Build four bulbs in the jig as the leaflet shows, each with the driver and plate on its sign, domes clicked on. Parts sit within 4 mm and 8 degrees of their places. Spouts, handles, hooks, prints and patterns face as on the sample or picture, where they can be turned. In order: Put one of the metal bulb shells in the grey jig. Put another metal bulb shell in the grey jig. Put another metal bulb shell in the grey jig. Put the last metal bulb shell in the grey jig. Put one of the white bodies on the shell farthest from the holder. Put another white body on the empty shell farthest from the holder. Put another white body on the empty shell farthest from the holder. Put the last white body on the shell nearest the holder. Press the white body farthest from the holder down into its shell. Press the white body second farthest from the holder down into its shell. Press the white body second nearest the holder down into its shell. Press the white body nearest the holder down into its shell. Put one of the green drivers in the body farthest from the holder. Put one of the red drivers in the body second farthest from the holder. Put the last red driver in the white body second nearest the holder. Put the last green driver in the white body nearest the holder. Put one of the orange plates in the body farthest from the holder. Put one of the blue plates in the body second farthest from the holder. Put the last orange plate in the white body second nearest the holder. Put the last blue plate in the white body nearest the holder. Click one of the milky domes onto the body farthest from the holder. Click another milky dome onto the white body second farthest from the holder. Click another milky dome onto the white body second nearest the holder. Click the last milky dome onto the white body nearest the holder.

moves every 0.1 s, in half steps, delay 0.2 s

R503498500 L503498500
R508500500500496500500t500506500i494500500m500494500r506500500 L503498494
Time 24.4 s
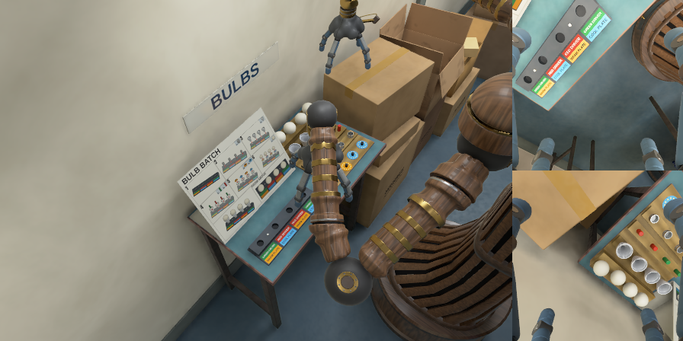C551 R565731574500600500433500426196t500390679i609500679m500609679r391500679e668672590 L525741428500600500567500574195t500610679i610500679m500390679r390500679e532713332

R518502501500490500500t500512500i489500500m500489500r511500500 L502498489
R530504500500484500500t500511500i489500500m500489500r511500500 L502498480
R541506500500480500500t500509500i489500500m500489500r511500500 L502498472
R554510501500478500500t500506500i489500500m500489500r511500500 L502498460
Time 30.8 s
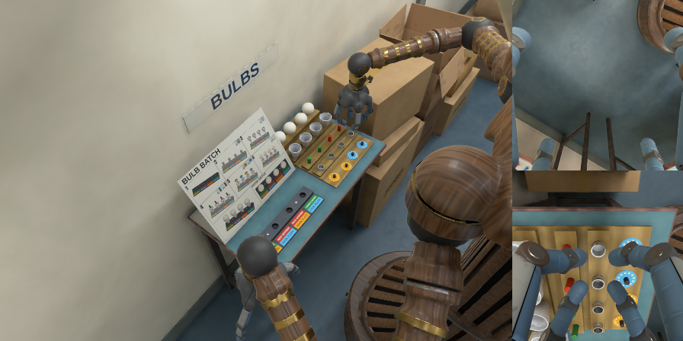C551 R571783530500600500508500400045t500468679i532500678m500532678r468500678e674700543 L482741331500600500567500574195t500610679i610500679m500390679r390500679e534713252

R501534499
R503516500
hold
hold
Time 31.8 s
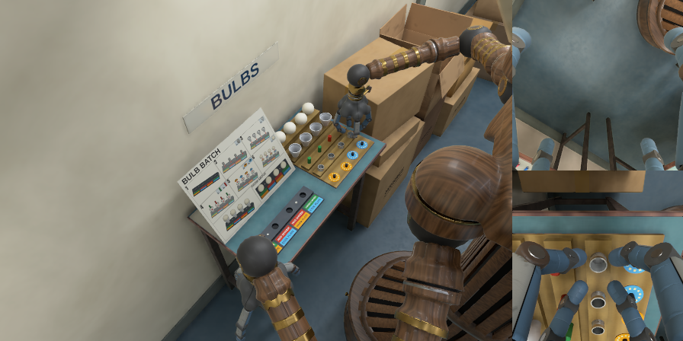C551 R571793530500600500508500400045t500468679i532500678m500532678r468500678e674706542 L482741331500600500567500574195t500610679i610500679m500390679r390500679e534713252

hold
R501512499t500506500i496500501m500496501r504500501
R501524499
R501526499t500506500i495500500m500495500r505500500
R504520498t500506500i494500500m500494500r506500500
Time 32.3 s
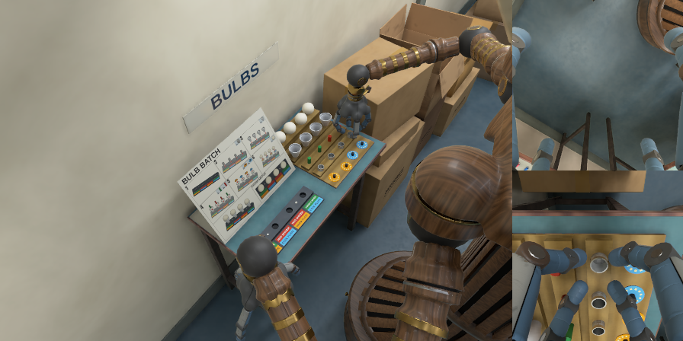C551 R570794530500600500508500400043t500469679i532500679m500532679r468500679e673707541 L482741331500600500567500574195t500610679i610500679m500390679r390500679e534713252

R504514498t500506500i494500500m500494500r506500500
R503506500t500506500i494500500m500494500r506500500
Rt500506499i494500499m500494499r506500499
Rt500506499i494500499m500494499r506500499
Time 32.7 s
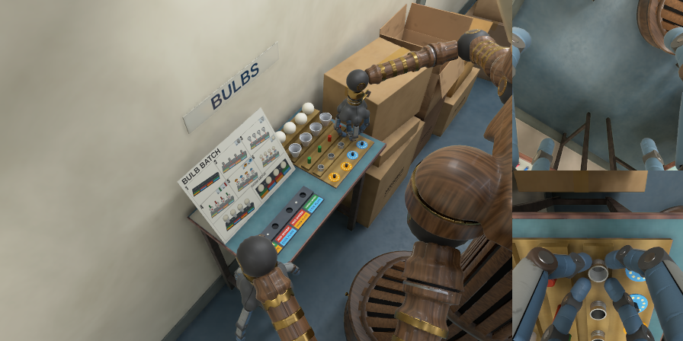C551 R571799530500600500508500400029t500477679i525500679m500525679r475500679e673710540 L482741331500600500567500574195t500610679i610500679m500390679r390500679e534713252

Rt500501500i499500500m500499500r506500500
Rt500502499i498500499m500497499r501500499
Rt500506497i492500496m500491496r506500496
Rt500510495i486500493m500486493r511500493
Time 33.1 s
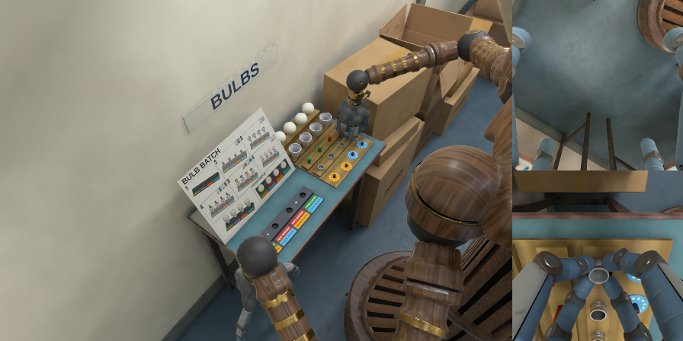C551 R571799530500600500508500400022t500481680i522500680m500522680r480500680e673710540 L482741331500600500567500574195t500610679i610500679m500390679r390500679e534713252

Rt500508496i488500494m500488494r510500495
R501490499m500488494
R501476499t500508496
R498460496
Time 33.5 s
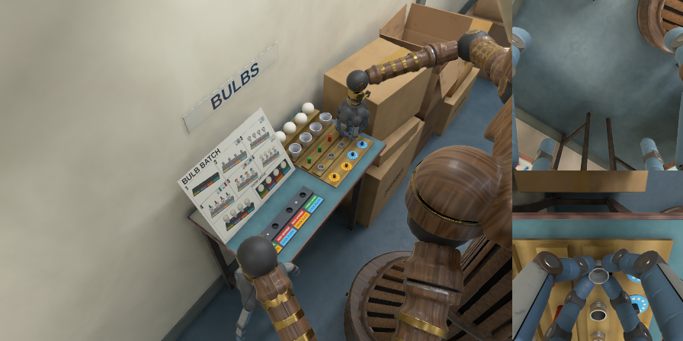C551 R571799530500600500508500400020t500482679i521500679m500521679r481500678e673710540 L482741331500600500567500574195t500610679i610500679m500390679r390500679e534713252

R493450488
R476452470
R463460452
R450472434t500509495i488500493m501487493r511500494e430494508
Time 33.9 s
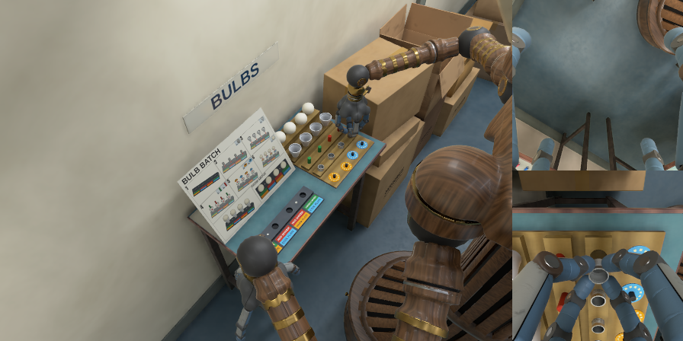C551 R570791529499600500508500400020t500482679i520500679m500521679r481500678e672706542 L482741331500600500567500574195t500610679i610500679m500390679r390500679e534713252

R441482423
R437490419m501486493
R435496417t500510495i487500493m500486492r512500494
R437502419
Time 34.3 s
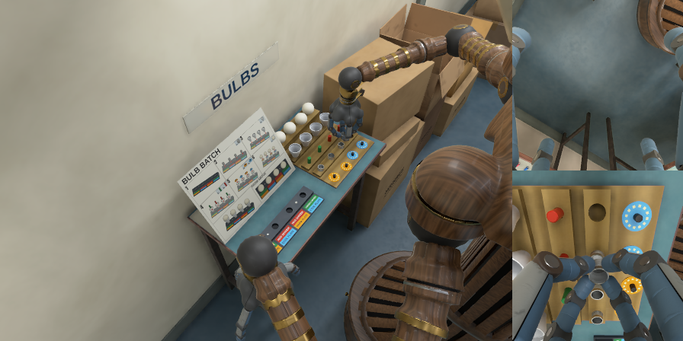C551 R559785515500600500508500400020t500482679i520500679m500521679r481500678e659705543 L482741331500600500567500574195t500610679i610500679m500390679r390500679e534713252

R437504419e406514483
R437502419e405510479
R437502419e404510473
R438504417
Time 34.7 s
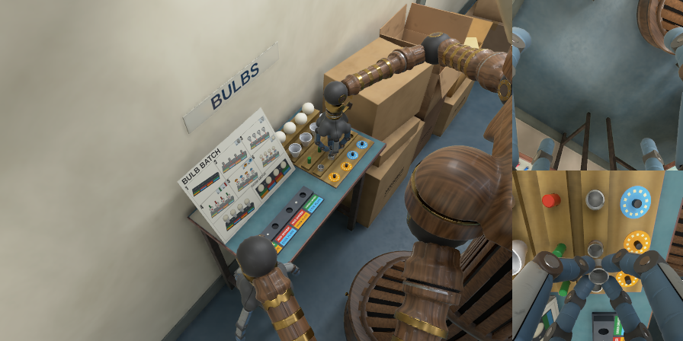C551 R544785497500600500508500400020t500482679i520500678m500521679r481500678e638709540 L482741331500600500567500574195t500610679i610500679m500390679r390500679e534713252

R437504419
R437502419
R437504419
R437504419t500511494i485500493m501484492r513500493e412504450
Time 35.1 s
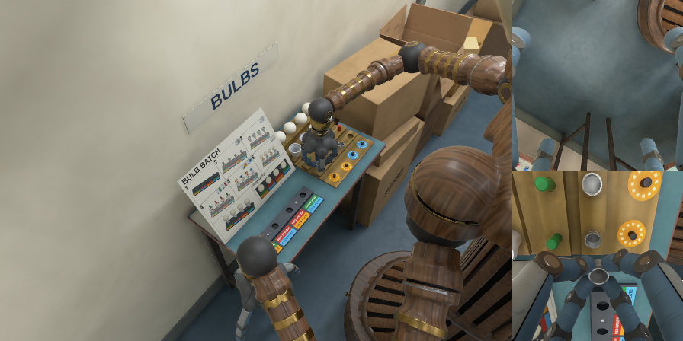C551 R529786479500600500508500400020t500482679i520500678m500521679r481500678e618712533 L482741331500600500567500574195t500610679i610500679m500390679r390500679e534713252

R438502420e415500447
R438502420e418502442
R437504419e419500437
R437502419
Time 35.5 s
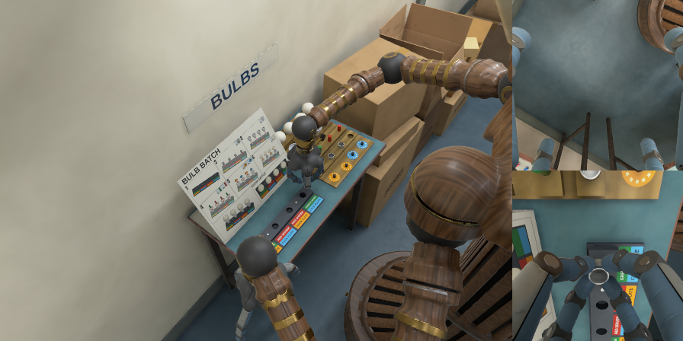C551 R514787460501600500508500400019t500482679i520500679m500521679r481500678e598713522 L482741331500600500567500574195t500610679i610500679m500390679r390500679e534713252

R437502419
R437502419
R437502419e431492422
R438502420e434486419
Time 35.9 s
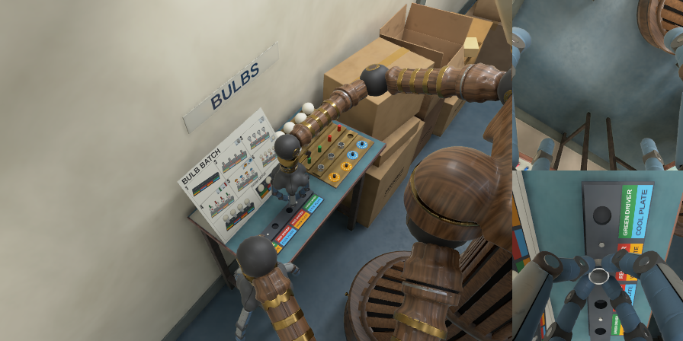C551 R500788442501600500508500400019t500482679i520500679m500521679r481500678e580713507 L482741331500600500567500574195t500610679i610500679m500390679r390500679e534713252

R438502420e438486414
R440504421
R441504425
R449504438
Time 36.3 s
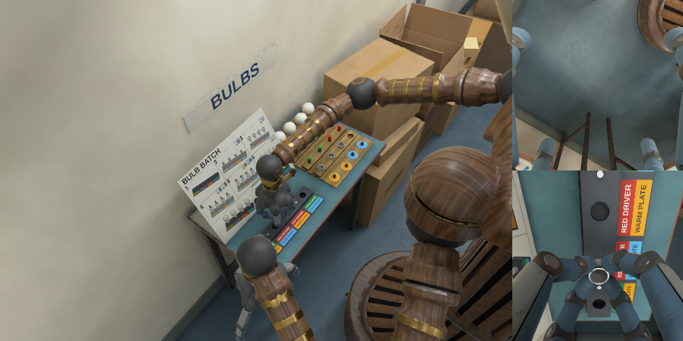C551 R485789424501600500508500400019t500482679i520500679m500521679r481500678e566710489 L482741331500600500567500574195t500610679i610500679m500390679r390500679e534713252

R457504449
R469506463
R479506475
R491504489
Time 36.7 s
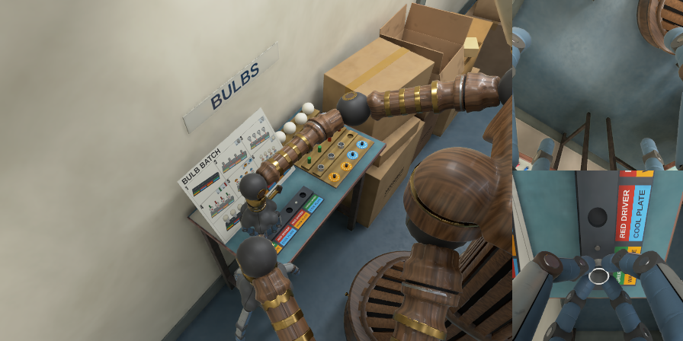C551 R473791409501600500508500400019t500482679i520500679m500521679r481500678e557709471 L482741331500600500567500574195t500610679i610500679m500390679r390500679e534713252

hold
hold
hold
hold
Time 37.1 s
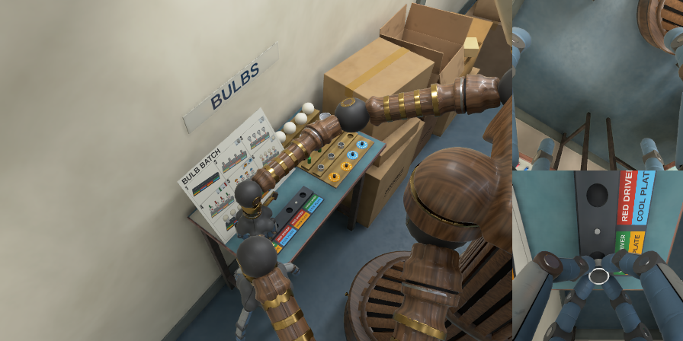C551 R470792405500600500508500400019t500482679i520500679m500521679r481500678e555709465 L482741331500600500567500574195t500610679i610500679m500390679r390500679e534713252

hold
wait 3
R503504503
R503512503
R503518503e497500489
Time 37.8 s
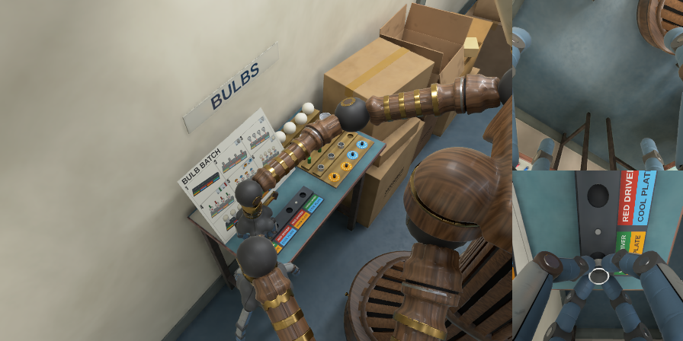C551 R470792405500600500508500400019t500482679i520500679m500521679r481500678e555709466 L482741331500600500567500574195t500610679i610500679m500390679r390500679e534713252

R503516500
R501514501500500500500
R503512500
R503512500i485500491m500485492r511500494
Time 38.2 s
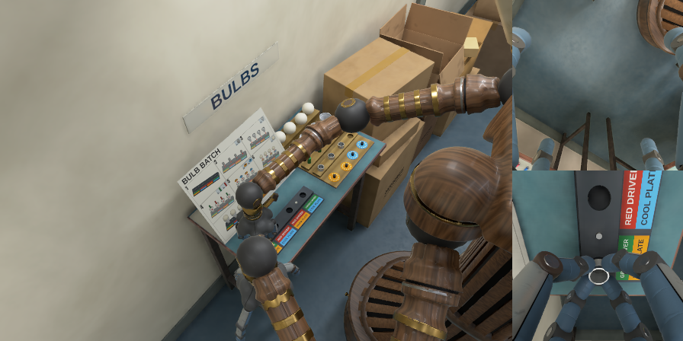C551 R470796406500600500508500400019t500482679i520500679m500521679r481500678e555709465 L482741331500600500567500574195t500610679i610500679m500390679r390500679e534713252

R503514500
R503506500
Ri485500492r514500493
hold
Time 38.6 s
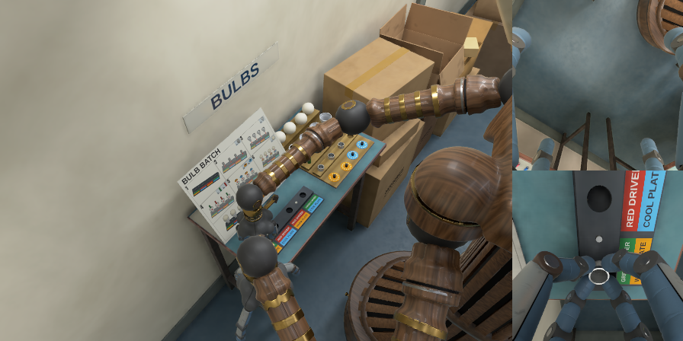C551 R470798406500600500508500400019t500482679i520500679m501521679r481500678e555710464 L482741331500600500567500574195t500610679i610500679m500390679r390500679e534713252

hold
R503500500t500505497i492500496m500492496r507500496
R503496500t500499500i499500500m500499500r500500499
Ri501500500m500501500r499500500
Rt500499500i501500500m500502500r498500500
Rt500499500i502500500m500502500r498500500
R503496500t500498499i502500499m500503499r497500499
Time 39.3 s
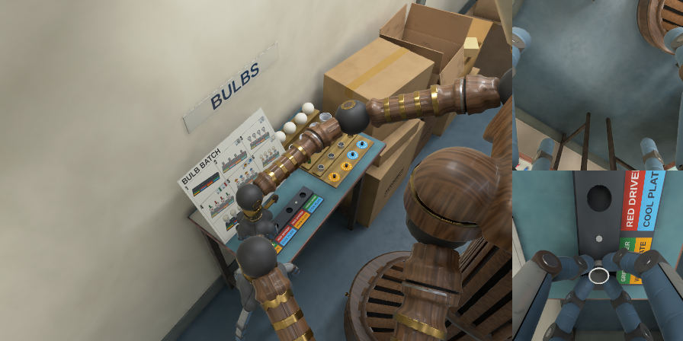C551 R470798406500600500508500400023t500480679i522500679m501522679r480500678e555710464 L482741331500600500567500574195t500610679i610500679m500390679r390500679e534713252

R503486500t500490499i509500499m500508499r492500500
R506476503t500488500i510500500m500509500r490500501
R515472514i508500500
R525474529r495500501
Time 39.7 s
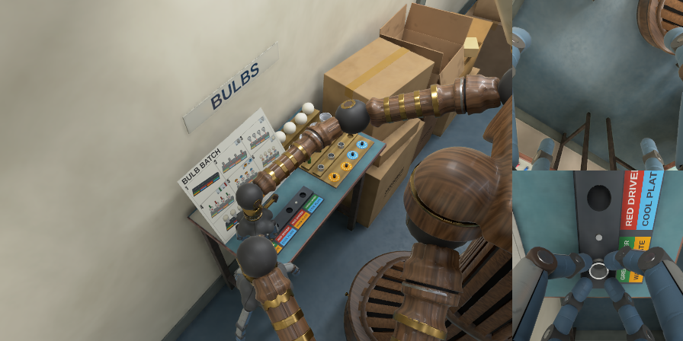C551 R470797406500600500508500400029t500477678i525500678m501526678r477500678e555710465 L482741331500600500567500574195t500610679i610500679m500390679r390500679e534713252

R538480547t500499500i501500500
R550486561e529504571
R560490570e539506581
R565494577e548510583
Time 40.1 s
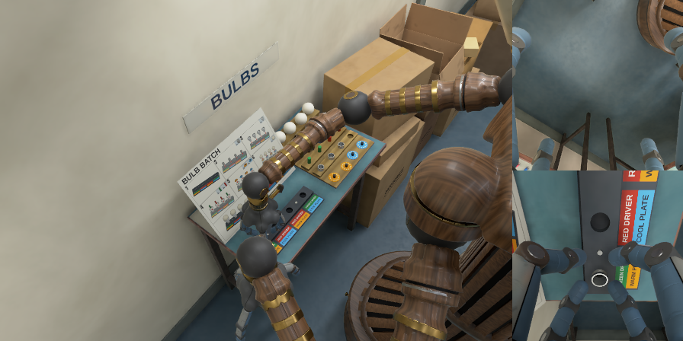C551 R476792414499600500508500400046t500468679i532500678m501533679r468500679e559710475 L482741331500600500567500574195t500610679i610500679m500390679r390500679e534713252

R568496580e553514580
R571498583e558512579
R569498584e562510574
R568500583e564510569
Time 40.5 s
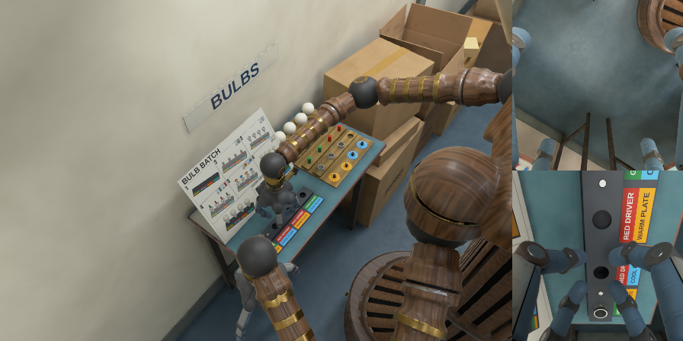C551 R490790431499600500508500400046t500468679i533500678m501533679r468500679e570712495 L482741331500600500567500574195t500610679i610500679m500390679r390500679e534713252

R568500583e566502567
R571500583
R569500584
R568500583
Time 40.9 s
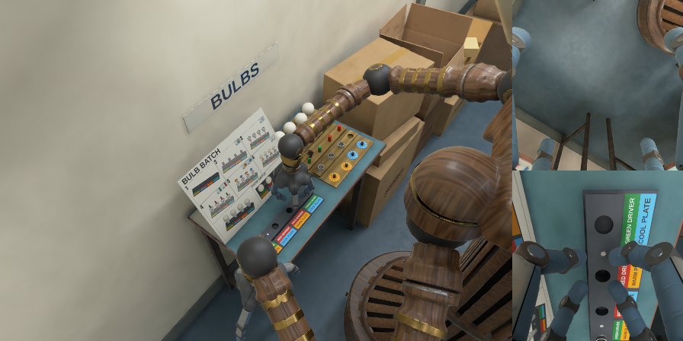C551 R505790449499600500508500400046t500468679i533500678m501533679r468500679e586714512 L482741331500600500567500574195t500610679i610500679m500390679r390500679e534713252

R568500583e575496551
R568500583e577492550
R568500583e581494546
R569500581e585494541
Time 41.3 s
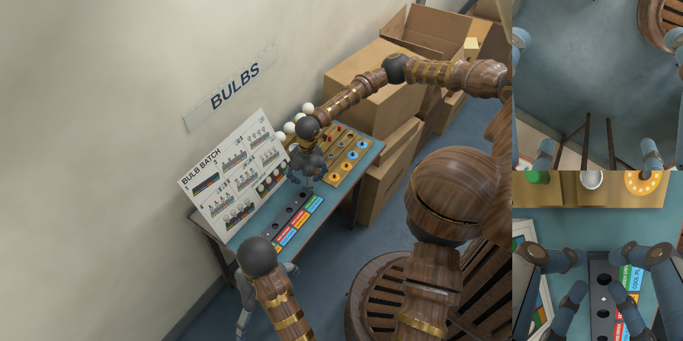C551 R520791467499600500508500400046t500468679i533500678m501533679r468500679e604715525 L482741331500600500567500574195t500610679i610500679m500390679r390500679e534713252

R568498583e583490537
R568498583e583490531
R569500581e584488527
R568500580e584486524
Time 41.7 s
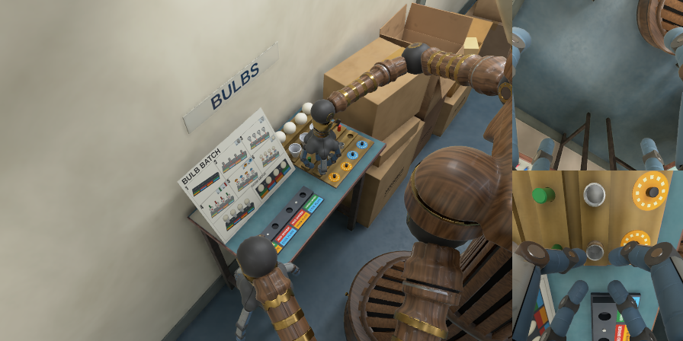C551 R534791486499600500508500400046t500468679i533500678m501533679r468500679e624713535 L482741331500600500567500574195t500610679i610500679m500390679r390500679e534713252

R566502579e580484520
R562502577
R553502566
R546504554
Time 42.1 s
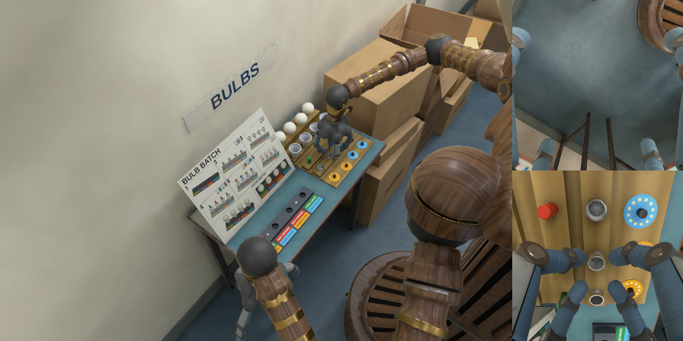C551 R549791504499600500508500400046t500468679i533500678m501533679r468500679e644711541 L482741331500600500567500574195t500610679i610500679m500390679r390500679e534713252

R537506540
R525506529
R513504515
hold
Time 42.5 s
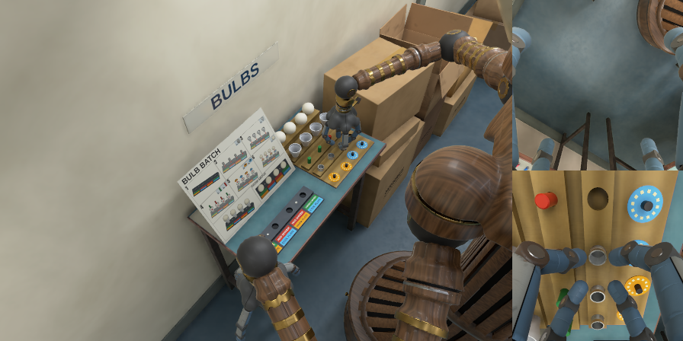C551 R558792514500600500508500400046t500468679i533500678m501533679r468500679e657709542 L482741331500600500567500574195t500610679i610500679m500390679r390500679e534713252

hold
hold
R501512499t500505500i496500500m499495500r505500500
R503524497
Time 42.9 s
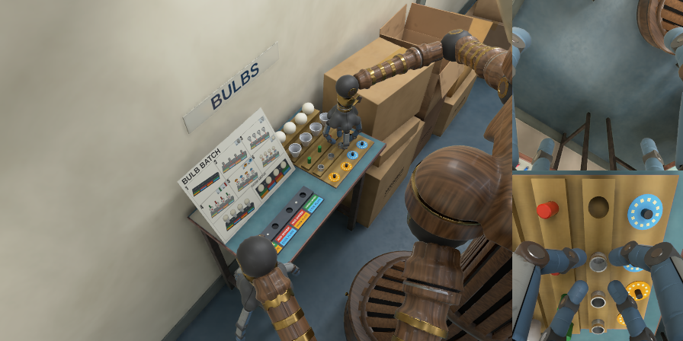C551 R558793516500600500508500400046t500468679i533500678m501533679r468500679e659709542 L482741331500600500567500574195t500610679i610500679m500390679r390500679e534713252

R504528498t500505500i496500500m500495500r505500500
R503522500t500505500i496500500m500494500r506500500
R501514501t500505500i496500500m500494500r506500500
R501508499t500505500i496500500m500494500r506500500
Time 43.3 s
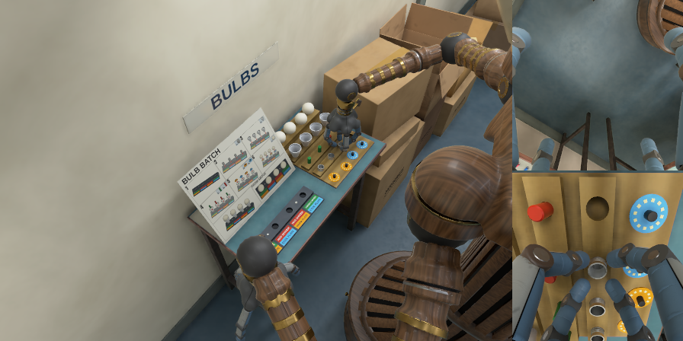C551 R559798515500600500508500400036t500473679i529500679m500528679r473500679e658711541 L482741331500600500567500574195t500610679i610500679m500390679r390500679e534713252

Rt500505500i495500500m500494499r506500499
R503500500t500505500i495500500m500494500r506500500
Rt500505500i495500500m500494500r506500500
Rt500500499i495500500m500500499r501500500
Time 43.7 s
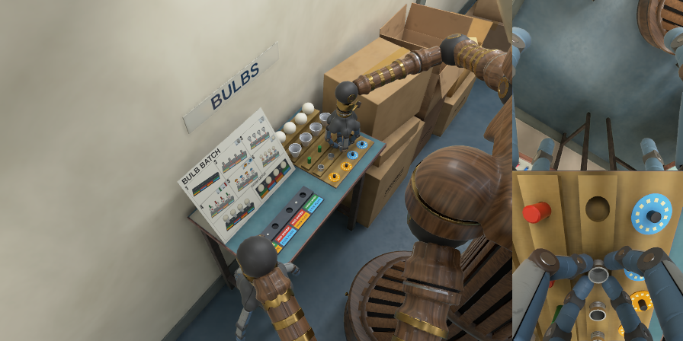C551 R558799515500600500508500400023t500479679i524500679m500521679r480500679e658712541 L482741331500600500567500574195t500610679i610500679m500390679r390500679e534713252

Rt500504498i496500498m500495497r505500497
Rt500508495i491500494m500489493r511500493
R503498500t500512494i486500492m500483492r516500491
R503488500i486500492
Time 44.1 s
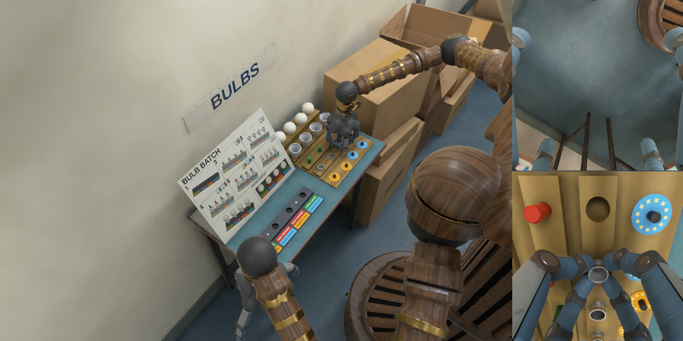C551 R558799515500600500508500400022t500480679i522500679m500521679r481500679e658712541 L482741331500600500567500574195t500610679i610500679m500390679r390500679e534713252

R501476499
R500462497m499485492
R494454492
R485456478
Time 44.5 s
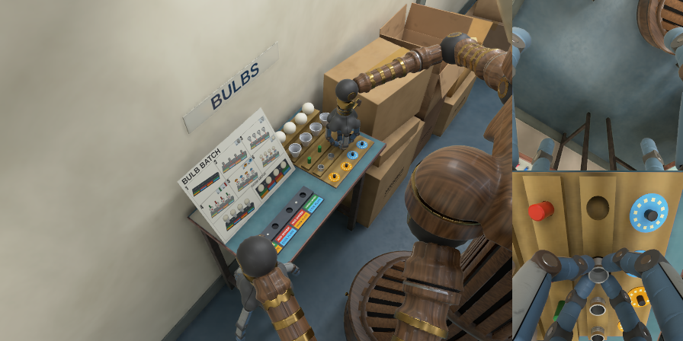C551 R558796515500600500508500400020t500481679i521500678m500520679r482500679e659711541 L482741331500600500567500574195t500610679i610500679m500390679r390500679e534713252

R473462461e456484506
R457472446
R447480434
R442488424
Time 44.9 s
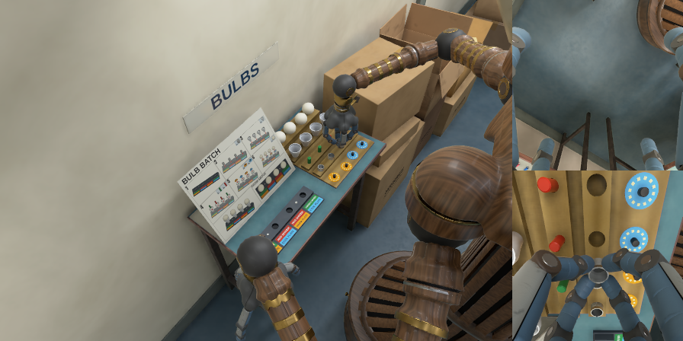C551 R553787509500600500508500400019t500481679i521500678m500520679r482500679e654707543 L482741331500600500567500574195t500610679i610500679m500390679r390500679e534713252

R441496420
R439500418e407510476
R439504418e406506472
R437504419
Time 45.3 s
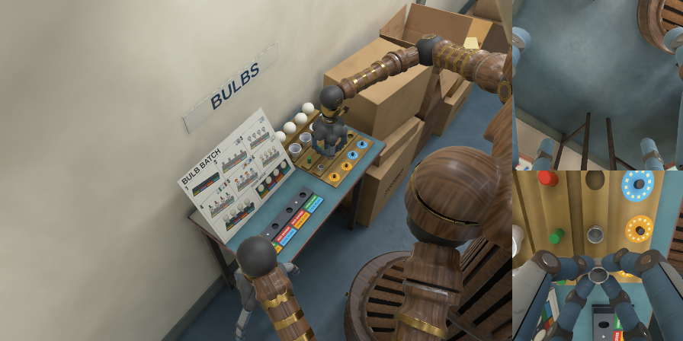C551 R540785492500600500508500400019t500481679i521500678m500520679r482500679e635709540 L482741331500600500567500574195t500610679i610500679m500390679r390500679e534713252

R438504420
R439504418
R439506418
R438504420e416506449
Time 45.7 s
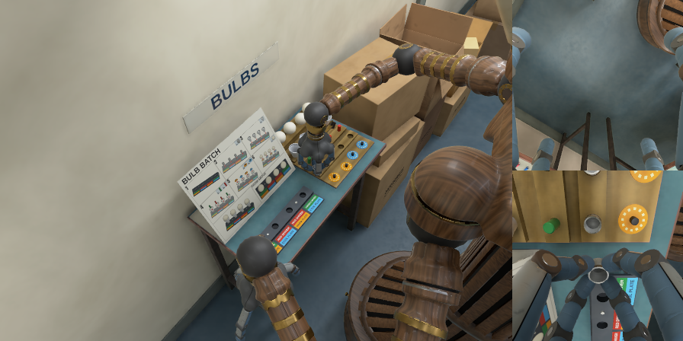C551 R526786474501600500508500400019t500481679i521500678m500520679r482500679e615711532 L482741331500600500567500574195t500610679i610500679m500390679r390500679e534713252

R438504420e416500446
R439504418e420500442
R439504418e424502437
R438504420e426500433
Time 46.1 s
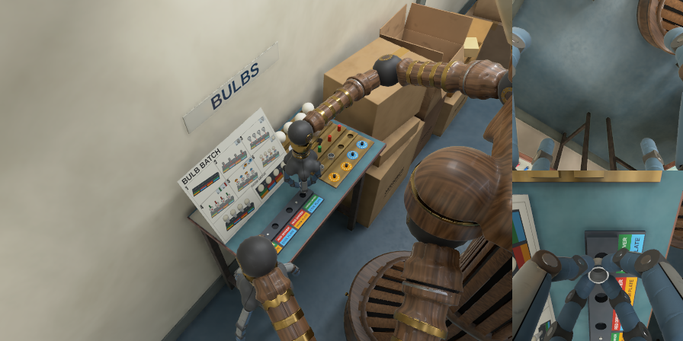C551 R513787458501600500508500400019t500481679i521500678m500520679r482500679e596713521 L482741331500600500567500574195t500610679i610500679m500390679r390500679e534713252

R440506421e428496430
R441506423
R445506427
R453506436
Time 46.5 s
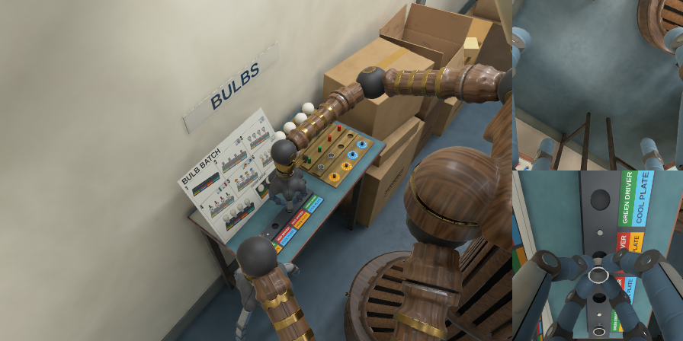C551 R497789438501600500508500400019t500481679i521500678m500520679r482500679e579712506 L482741331500600500567500574195t500610679i610500679m500390679r390500679e534713252

R462506447
R470506461
R481508474
R493504488
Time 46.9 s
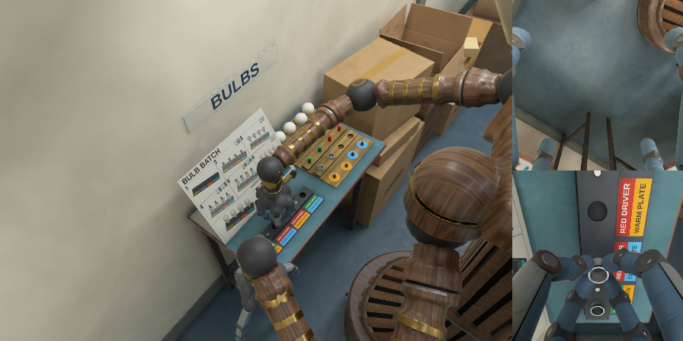C551 R486791424501600500508500400019t500481679i521500678m500520679r482500679e568712491 L482741331500600500567500574195t500610679i610500679m500390679r390500679e534713252

hold
hold
hold
R501508501
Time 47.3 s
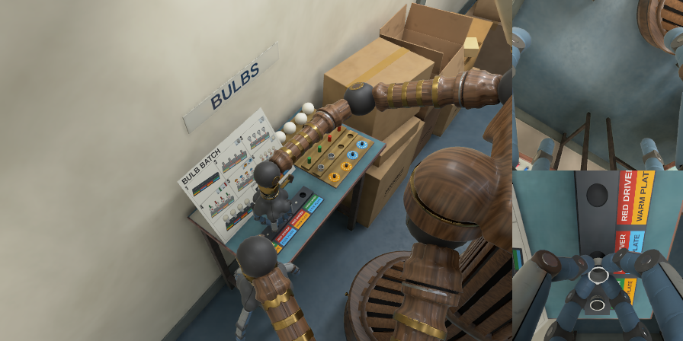C551 R484792422500600500508500400019t500481679i521500678m500520679r482500679e565712487 L482741331500600500567500574195t500610679i610500679m500390679r390500679e534713252

R502516504i487500494m499484491e497502494
R502520504e497502494
R501518501
R503514500
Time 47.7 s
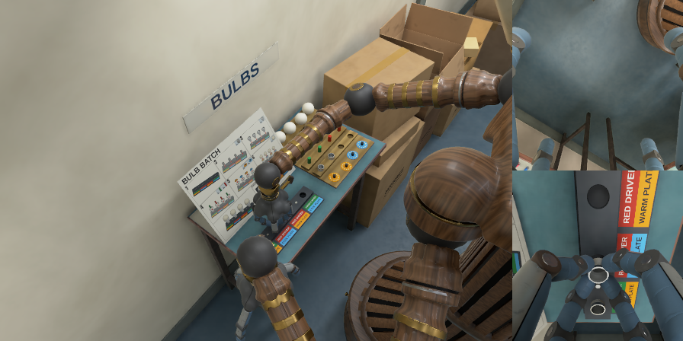C551 R484795422500600500508500400019t500481679i521500678m500519679r482500679e566713487 L482741331500600500567500574195t500610679i610500679m500390679r390500679e534713252

R503508500
R501506501
R501502501
hold
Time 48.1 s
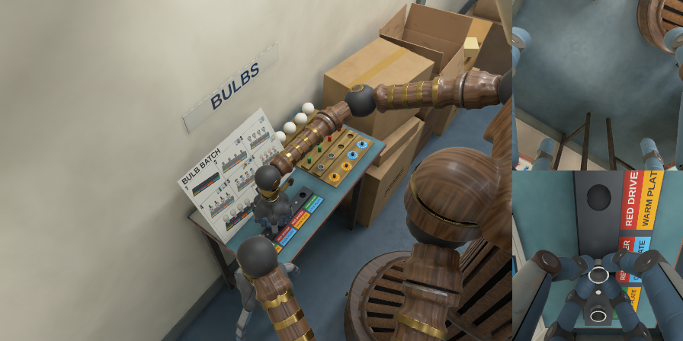C551 R484797422500600500508500400019t500481679i521500679m500520679r482500679e566714486 L482741331500600500567500574195t500610679i610500679m500390679r390500679e534713252

hold
R501500501t500505498i493500497m500492496r507500497
R501502501t500501500i499500500m500499500r501500500
Rt500499500i501500500m500501500r499500500
Rt500498500i502500500m500501500r498500500
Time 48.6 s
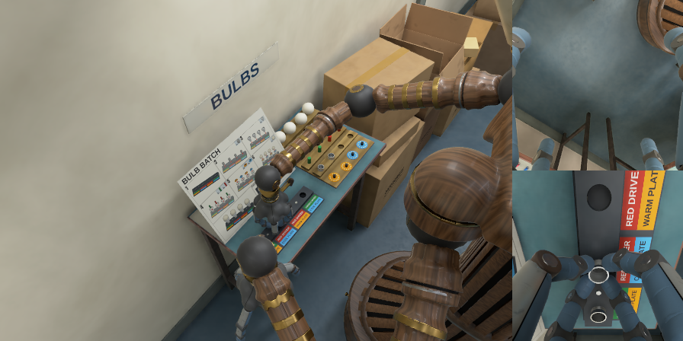C551 R484798422500600500508500400020t500480679i521500679m500520679r482500679e566714486 L482741331500600500567500574195t500610679i610500679m500390679r390500679e534713252

Rt500498499i502500499m500502499r498500499
R503498500t500497499i502500499m500503499r497500499
R503488500t500491500i508500500m499509500r491500500
R506476503t500489500i510500500m499511500r489500500
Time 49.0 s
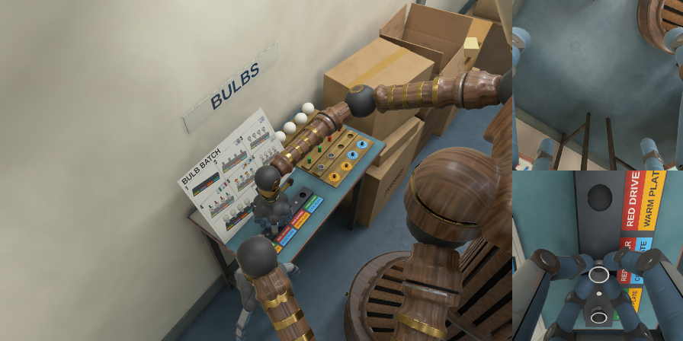C551 R484798422500600500508500400024t500479679i524500679m501522679r480500679e566714486 L482741331500600500567500574195t500610679i610500679m500390679r390500679e534713252

R516472515t500492500i507500500m500508500
R528474532t500497500i503500500m500504500
R543480551
R553486566e544498564
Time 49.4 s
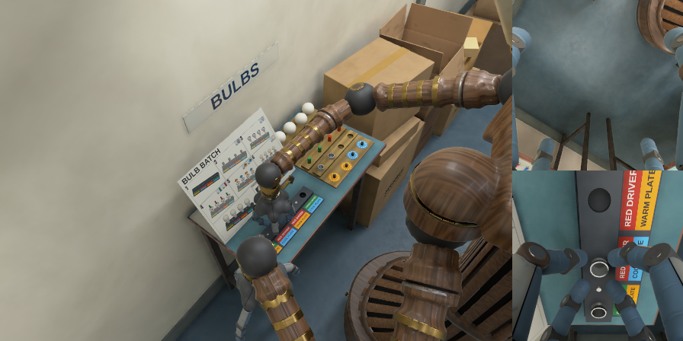C551 R485794424500600500508500400044t500468679i532500678m500531678r470500678e567713489 L482741331500600500567500574195t500610679i610500679m500390679r390500679e534713252

R562490577e555500570
R569494584e563502573
R572498587
R572498587
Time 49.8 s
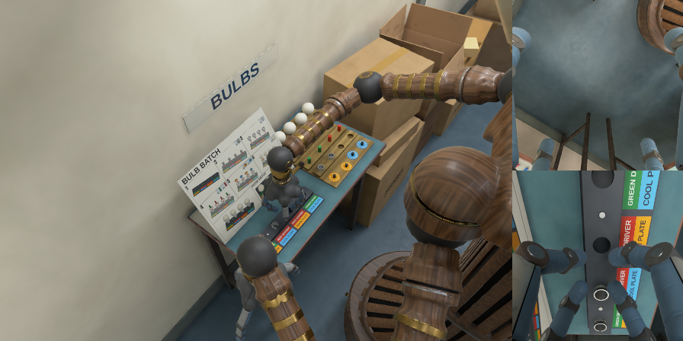C551 R496791438499600500508500400045t500468679i532500678m500532679r468500678e577713504 L482741331500600500567500574195t500610679i610500679m500390679r390500679e534713252

R571498586
R569500587e577496558
R571500588e580492556
R571500588e584494551
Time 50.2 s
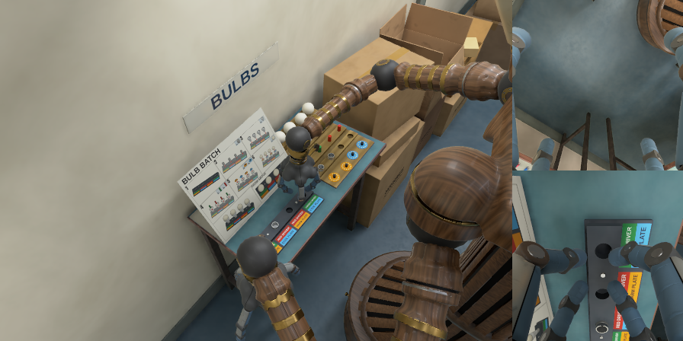C551 R511791457499600500508500400045t500468679i532500678m500532679r468500678e595715519 L482741331500600500567500574195t500610679i610500679m500390679r390500679e534713252

R571500588e585494544
R569500587e586492540
R568500586e585490536
R566502581e582490530
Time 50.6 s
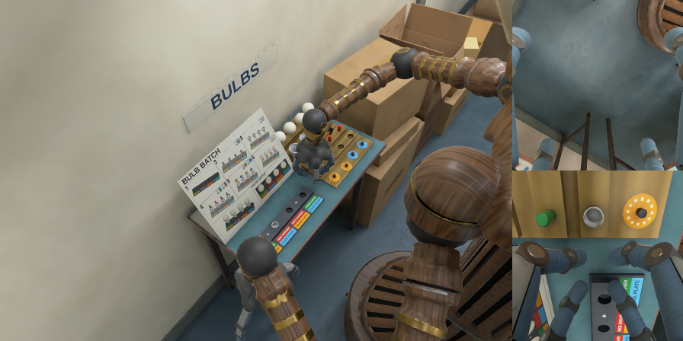C551 R527791476499600500508500400045t500468679i532500678m500532679r468500678e615714532 L482741331500600500567500574195t500610679i610500679m500390679r390500679e534713252

R559502572e571490523
R550504561e557492515
R538506544e543494510
R526508530
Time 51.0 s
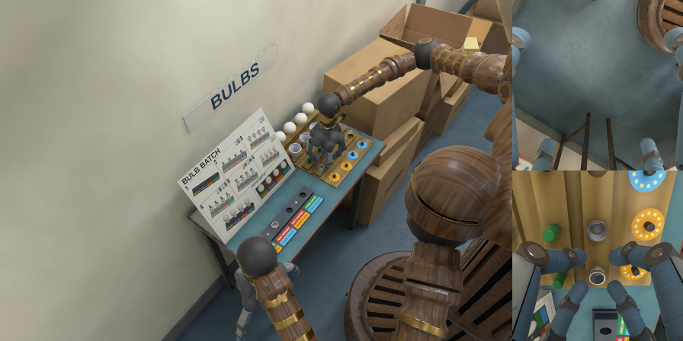C551 R540792494499600500508500400045t500468679i532500678m500532679r468500678e635712539 L482741331500600500567500574195t500610679i610500679m500390679r390500679e534713252

R515506517
hold
hold
hold
